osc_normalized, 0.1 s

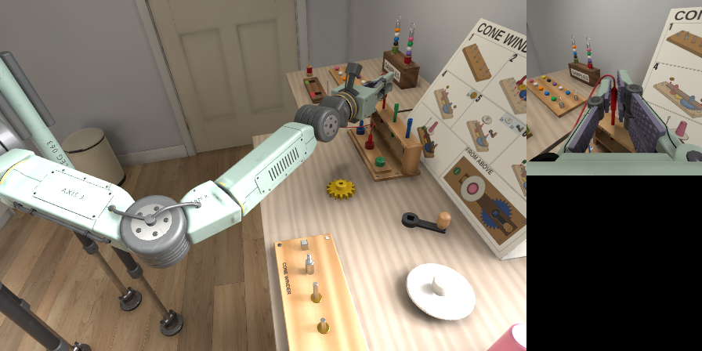R 746 642 936, 26 96 -4, 97 -26 3, 8. Camera 927 -107 1286, -48 61 -63, 84 52 -13

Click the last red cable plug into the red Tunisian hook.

[0.001, 0.000, 0.013, 0.010, -0.006, 0.000, 1.00]
